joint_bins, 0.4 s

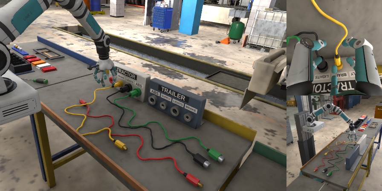R joints -17 51 84 -3 39 -8, 681 183 964, 12 1 -99, 88 46 11, 79, tips 0 -47 147, 45 -15 146, 27 38 146, -28 38 146, -45 -15 146. Torso joints 809. Base. Camera -83 -756 1493, 68 57 -46, 67 -74 7

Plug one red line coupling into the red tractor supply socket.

128 111 160 139 117 64 126 128 128 128 128 128 128 128 128 128 128 128 128 128 128 128 128 128 128 128
